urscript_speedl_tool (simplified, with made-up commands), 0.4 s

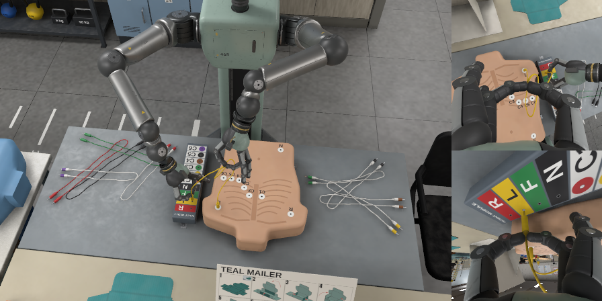R -155 1481 882, 49 82 -29, 52 -1 85, 1, tips 0 -11 129, 23 77 145, 0 7 131, -23 79 145. L -23 1266 862, -31 85 -42, -88 -9 47, 0, tips 0 9 130, 23 -78 145, 0 -5 132, -23 -77 145. Base. Camera 1571, -2 81 59, 100 2 0

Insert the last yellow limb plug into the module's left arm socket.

right: speedl(in_tool([0.011, -0.001, 0.014, 0.00, 0.00, 0.00]), a=5)
right: rq_move(255)
right: set_thumb([0.000, 0.000, 0.000])
right: set_index([0.000, 0.000, 0.000])
right: set_middle([0.000, 0.000, 0.000])
right: set_ring([0.000, 0.000, 0.000])
left: speedl(in_tool([-0.005, -0.002, 0.009, 0.00, 0.00, 0.00]), a=5)
left: rq_move(255)
left: set_thumb([0.000, 0.000, 0.000])
left: set_index([0.000, 0.000, 0.000])
left: set_middle([0.000, 0.000, 0.000])
left: set_ring([0.000, 0.000, 0.000])
set_base([0.000, 0.000, 0.000])
